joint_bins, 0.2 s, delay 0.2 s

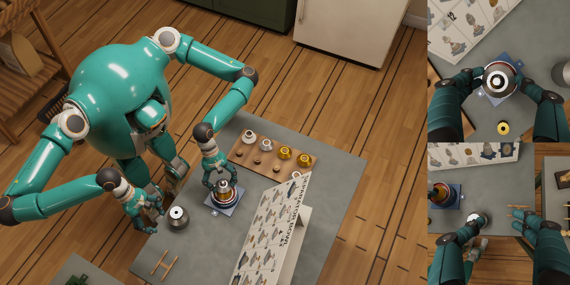R joints 54 88 -31 133 -102 75 -43, 432 -269 200, 47 13 -87, 26 -97 0, 46, tips 0 -32 145, 12 31 146, -12 31 147. L joints 80 37 -65 110 -128 84 -34, 490 -4 106, 45 -17 -88, -48 -87 -8, 53, tips 0 36 145, 12 -32 146, -12 -37 146. Torso joints 473. Base. Camera 950 -455 1397, -40 37 -84, 76 65 -7

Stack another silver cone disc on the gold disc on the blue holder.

128 128 128 128 128 128 128 93 128 128 128 128 128 128 128 128 128 128 128 128 128 128 128 128 78 128 128 128 128 128 128 128 128 128 128 128 128 128
